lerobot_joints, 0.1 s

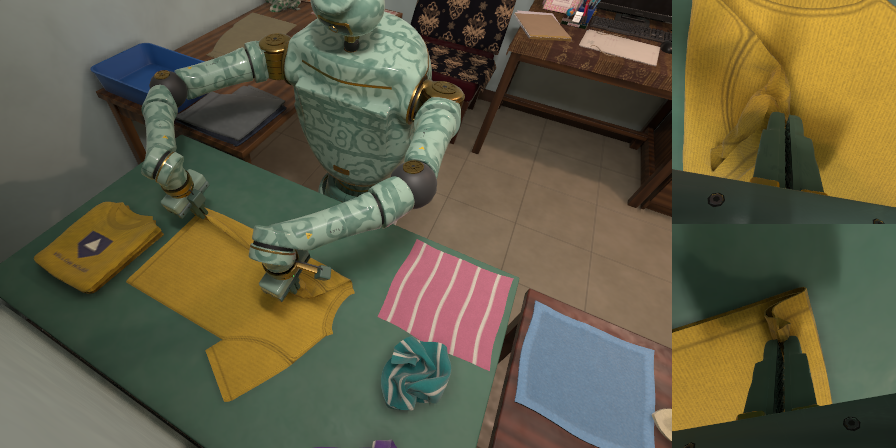R joints 101 38 -89 86 -125 119 98, 555 -219 798, -23 0 -97, -97 0 23, 3. L joints 110 14 -101 54 143 -113 -14, 634 129 824, -20 0 -98, 98 -1 -20, 2. Torso joints 168. Base. Camera 962 391 1541, -57 -29 -77, -48 87 3
{"right_j1.pos": 101.2, "right_j2.pos": 38.3, "right_j3.pos": -88.7, "right_j4.pos": 85.9, "right_j5.pos": -124.7, "right_j6.pos": 118.6, "right_j7.pos": 97.7, "right_grip.pos": 3, "left_j1.pos": 110.4, "left_j2.pos": 14.0, "left_j3.pos": -100.6, "left_j4.pos": 54.5, "left_j5.pos": 142.6, "left_j6.pos": -113.4, "left_j7.pos": -13.6, "left_grip.pos": 2, "t1.pos": 167.7, "forward.pos": 0.0, "left.pos": 0.0, "turn_left.pos": 0.0}

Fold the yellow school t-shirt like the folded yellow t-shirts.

{"right_j1.pos": 100.6, "right_j2.pos": 37.4, "right_j3.pos": -89.0, "right_j4.pos": 83.6, "right_j5.pos": -124.5, "right_j6.pos": 118.2, "right_j7.pos": 96.6, "right_grip.pos": 5, "left_j1.pos": 107.8, "left_j2.pos": 11.4, "left_j3.pos": -100.0, "left_j4.pos": 48.5, "left_j5.pos": 140.3, "left_j6.pos": -112.6, "left_j7.pos": -17.3, "left_grip.pos": 4, "t1.pos": 167.7, "forward.pos": 0.0, "left.pos": -0.1, "turn_left.pos": 0.0}
